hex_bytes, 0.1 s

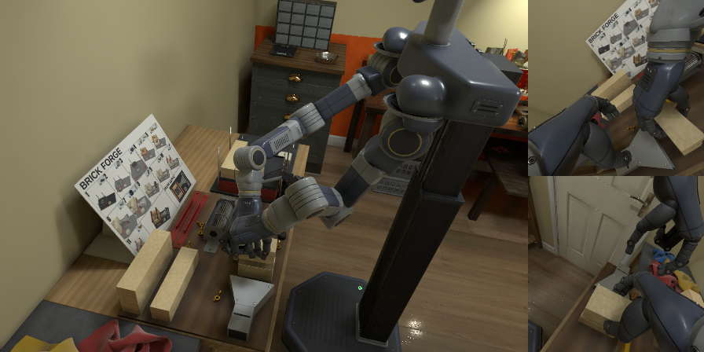R 40 713 648, 21 98 -4, -17 0 -99, 43, tips 14 17 124, 24 75 125, 7 76 125, -10 40 60, -21 39 54. L 10 639 560, 0 100 0, 98 0 -22, 65, tips 15 -7 124, 23 -87 125, 6 -87 125, -10 -40 66, -21 -39 60. Base. Camera 832, 5 59 80, 100 -8 0

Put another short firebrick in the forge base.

80071775E800800800B4680C8027F780080080080080080080180B7E97FD80F7ED800800800800800800532800800800800800800800800800800800800800800800800800800
